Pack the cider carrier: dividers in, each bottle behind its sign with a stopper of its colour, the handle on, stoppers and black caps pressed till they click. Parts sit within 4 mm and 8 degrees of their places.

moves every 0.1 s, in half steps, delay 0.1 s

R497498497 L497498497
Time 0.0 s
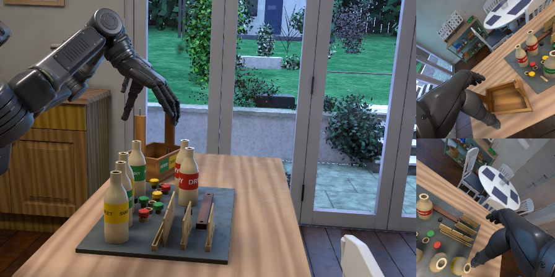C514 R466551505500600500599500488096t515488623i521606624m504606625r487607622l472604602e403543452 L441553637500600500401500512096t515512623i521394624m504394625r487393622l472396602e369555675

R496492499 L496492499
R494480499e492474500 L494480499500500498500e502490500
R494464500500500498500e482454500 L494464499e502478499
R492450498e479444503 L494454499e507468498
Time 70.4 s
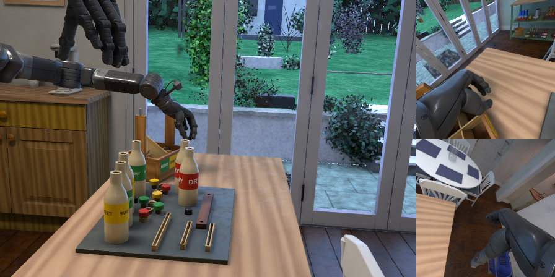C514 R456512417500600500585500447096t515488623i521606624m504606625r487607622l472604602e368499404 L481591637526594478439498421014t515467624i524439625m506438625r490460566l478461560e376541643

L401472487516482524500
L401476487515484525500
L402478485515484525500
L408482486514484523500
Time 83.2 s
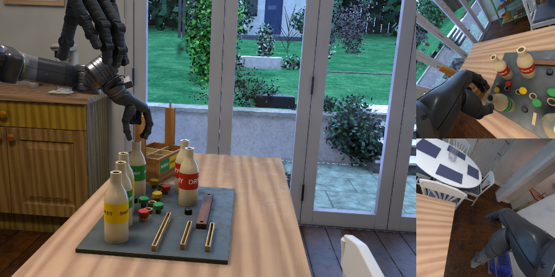C514 R456512416500600500585500447096t515488623i521606624m504606625r487607622l472604602e368499404 L448579573500600500427500432035t515478624i523428625m506428625r490460566l478461559e397543627

L497524501t500496500i500505500m500504500
L498520499t500496500
L498512499t500496500i500505500m500504500
Lt500496500i500505500m500504500
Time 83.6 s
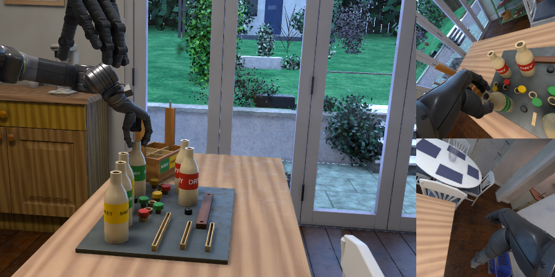C514 R456512416500600500585500447096t515488623i521606624m504606625r487607622l472604602e368499404 L448584573500600500427500432028t515475624i523432625m506431625r490460566l478461559e397543628

Li500505500
Lt500502500i500505500m500504500
Li500505500m500504501
Lt500502500i500500499
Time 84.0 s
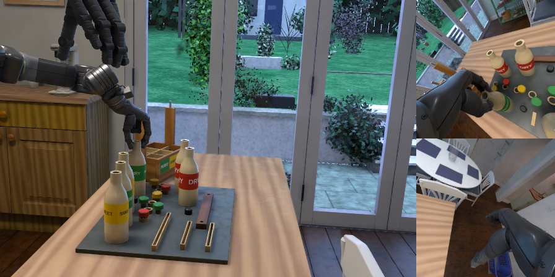C514 R456512416500600500585500447096t515488623i521606624m504606625r487607622l472604602e368499404 L448585573500600499427500432022t515473624i524437626m506435625r490460566l478461559e397544628

Li500499500m500504500
Lm500506500
Lt501494499i500504500m500503499r500500499
Lt501486497i499508498m500505497r500500497l501499498
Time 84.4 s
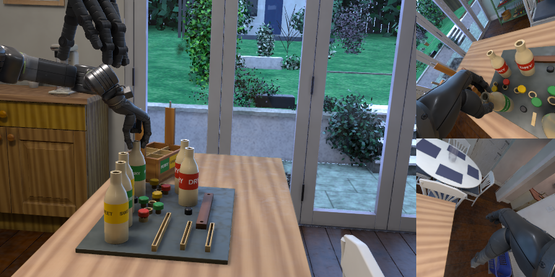C514 R456512417500600500585500447096t515488623i521606624m504606625r487607622l472604602e368499404 L448585573500600499427500432023t515476624i524437626m506439626r490460566l478461559e397544628

L497498501t501484496
Lt501485496i499506498m500507497r500500497l501499497
Lt501484495i499507497m500508496r500500497
Lt501485496i499508497r500500497l500500498
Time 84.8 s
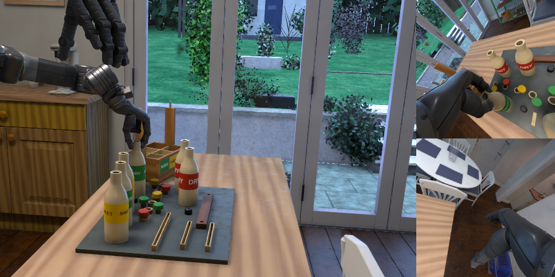C514 R456512417500600500585500447096t515488623i521606624m504606625r487607622l472604602e368499404 L448585573500600500427500432018t515473624i524440625m506439625r490460564l479460557e397544628

Lr500500497l500500498
Lr500500497l500500498
hold
Lm499508497r500499497l500499498
hold
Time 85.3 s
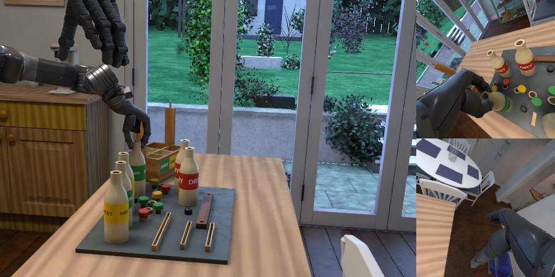C514 R456512416500600500585500447096t515488623i521606624m504606625r487607622l472604602e368499404 L448585573500600499427500432018t515473624i524440625m507439625r490460559l479460554e397544628

L498492499
L498470499r500499498l500499498
L499442502e507468500
L507420516t501482495i498508497m500509496r500499499e502450508
